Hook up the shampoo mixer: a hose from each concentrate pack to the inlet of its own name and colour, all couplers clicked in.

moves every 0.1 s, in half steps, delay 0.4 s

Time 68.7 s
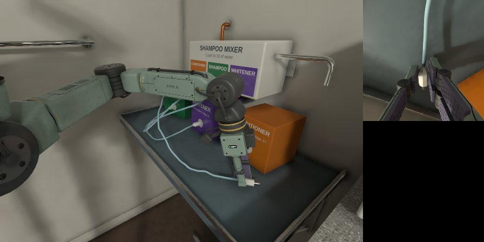C525 R540584345525597491533500594016e445528393

R485492536500444500500e484472498
R487492537500448502500
R494494542500456502500
R506496541502468500500
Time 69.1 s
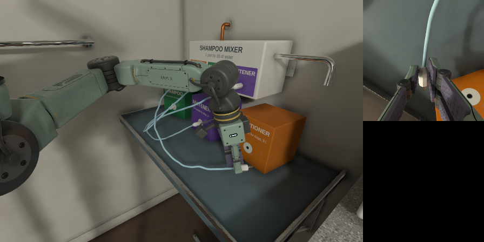C525 R536579353525597502490500600016e440521393

R518500533502482500500
R522502519
R515502508
hold
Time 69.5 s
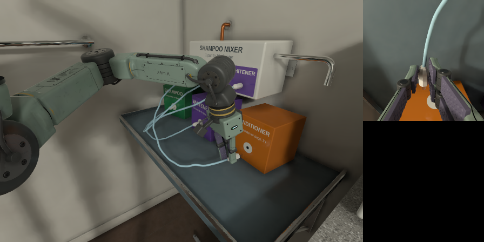C525 R535577361523597511457500590016e439518393

hold
hold
R507500505
R517498510498502500500
